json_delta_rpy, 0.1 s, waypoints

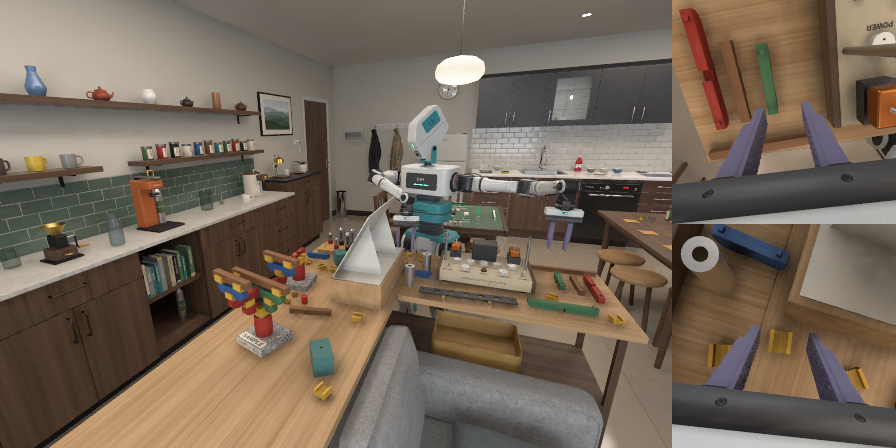R 541 147 81, 36 20 -91, 49 -87 0, 58. L 304 742 163, 2 -1 -100, 33 -94 2, 44. Base. Camera 1875 955 660, -69 -67 -28, -69 72 -3

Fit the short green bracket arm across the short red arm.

{"right": {"position": {"x": -0.2, "y": 0.7, "z": -0.1}, "rotation": {"roll": 0.1, "pitch": -0.1, "yaw": -0.2}}, "left": {"position": {"x": -9.5, "y": 25.8, "z": -71.3}, "rotation": {"roll": 0.4, "pitch": 1.3, "yaw": 0.0}}, "base": {"forward": -0.2, "left": 0.1, "turn_left": 0.0}}
